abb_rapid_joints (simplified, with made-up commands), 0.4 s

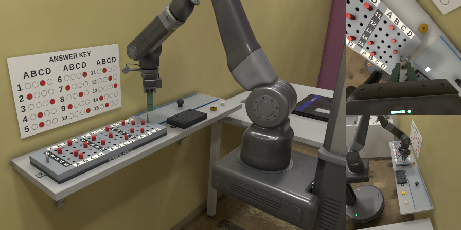R joints -9 38 92 0 50 -36, 533 12 95, 0 0 -100, 72 -70 0, 18. Torso joints 487. Base. Camera -270 814 498, 61 -71 -36, -76 -65 1
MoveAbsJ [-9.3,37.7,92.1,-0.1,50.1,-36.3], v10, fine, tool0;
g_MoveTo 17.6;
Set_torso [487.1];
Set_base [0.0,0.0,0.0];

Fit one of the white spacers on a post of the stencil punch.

MoveAbsJ [-10.7,38.2,91.8,0.0,49.9,-34.9], v40, fine, tool0;
g_MoveTo 8.4;
